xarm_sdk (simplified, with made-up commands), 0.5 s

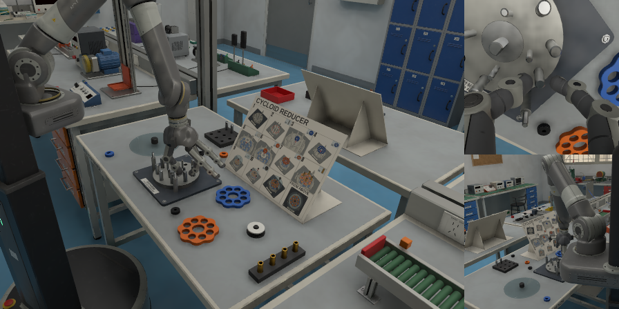R 284 -404 73, 6 -5 -100, 35 -93 7, 21, tips 0 -23 176, 30 124 157, 0 21 178, -30 119 162. Base. Camera -510 -1119 722, 73 48 -48, 56 -83 2
arm.set_servo_cartesian([283.9, -404.4, 72.9, 175.9, -1.9, 20.9])
arm.set_gripper_position(116)
arm.move_thumb(0.0, -23.3, 175.8)
arm.move_index(30.3, 124.1, 157.2)
arm.move_middle(0.0, 20.9, 178.2)
arm.move_ring(-30.3, 119.4, 161.7)
base.move(0.0, 0.0, 0.0)

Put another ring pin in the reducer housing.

arm.set_servo_cartesian([288.9, -403.0, 124.9, 175.9, -1.9, 20.9])
arm.set_gripper_position(133)
arm.move_thumb(0.0, -23.7, 175.7)
arm.move_index(30.3, 123.7, 157.6)
arm.move_middle(0.0, 22.9, 178.2)
arm.move_ring(-30.3, 123.5, 157.7)
